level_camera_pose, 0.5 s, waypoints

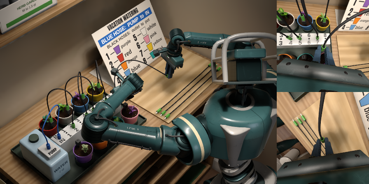R 150 1351 1527, -12 99 -5, -52 -1 86, 14. L -79 1320 1355, -33 81 49, 82 -1 57, 14. Base. Camera 1488, 0 69 72, 100 -1 0
R538838632488599495448499586014 L480830589467581549582499557014 B500500500

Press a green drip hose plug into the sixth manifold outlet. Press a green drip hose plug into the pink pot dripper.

R526834622472595488458499591000 L462831586443567548565500576000
